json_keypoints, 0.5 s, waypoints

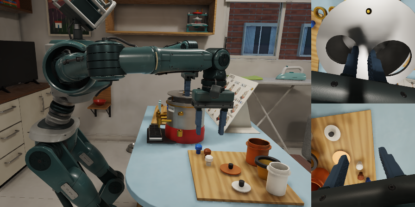R 489 -404 190, 0 -1 -100, -100 4 0, 57. L 508 2 221, 0 0 -100, 6 100 0, 18. Base. Camera 267 -1037 428, 9 97 -24, 100 -9 2
{"right": {"points": [489.2, -402.9, 309.7, 527.1, -405.8, 189.6, 450.2, -402.6, 189.9]}, "left": {"points": [508.3, 2.9, 340.8, 509.4, 21.3, 220.8, 507.2, -16.4, 220.9]}, "base": [0.0, 0.0, 0.000]}

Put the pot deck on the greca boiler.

{"right": {"points": [489.1, -402.9, 309.7, 527.0, -405.7, 189.6, 450.1, -402.5, 189.9]}, "left": {"points": [508.6, 3.1, 329.4, 509.9, 17.9, 209.3, 508.2, -12.2, 209.4]}, "base": [-0.1, 0.0, 0.000]}
